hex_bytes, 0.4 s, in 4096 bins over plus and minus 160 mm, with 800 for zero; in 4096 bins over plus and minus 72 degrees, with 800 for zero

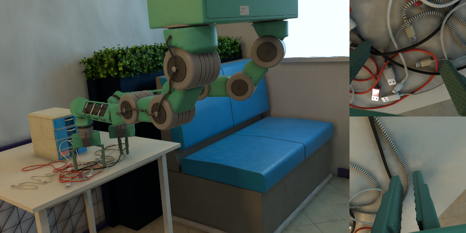R -268 514 1605, 0 100 0, 100 0 5, 16. L -398 509 1486, 0 100 0, 98 0 21, 104. Base. Camera 1279, -2 22 98, 100 8 0

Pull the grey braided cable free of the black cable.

800800800800800800D7F8067FC84B800800800000800800800
